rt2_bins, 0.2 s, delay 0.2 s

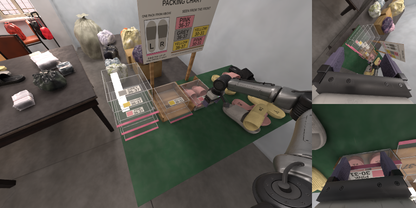R 382 -618 80, 0 0 -100, 20 98 0, 78. L 505 168 654, 55 -33 -76, 30 -77 56, 94. Base. Head -36 52. Camera 221 -44 658, 50 -36 -79, -59 -81 0

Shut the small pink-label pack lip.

0 128 128 128 128 128 128 45 128 128 128 128 128 128 0 128 128 128 128 128
